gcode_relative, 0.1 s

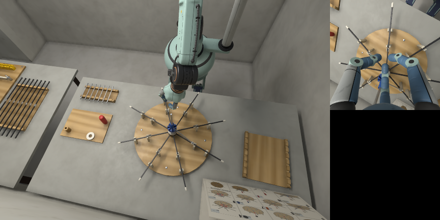R 355 -43 180, -10 -27 -96, 5 96 -28, 19, tips 0 -18 146, 15 8 146, -15 9 146. Base. Camera 793 63 929, -46 -14 -88, -20 98 -5

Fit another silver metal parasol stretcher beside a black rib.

G91 G1 X-5.6 Y-22.3 Z-1.3 A0.0 B-1.9 C-7.3 S19.3
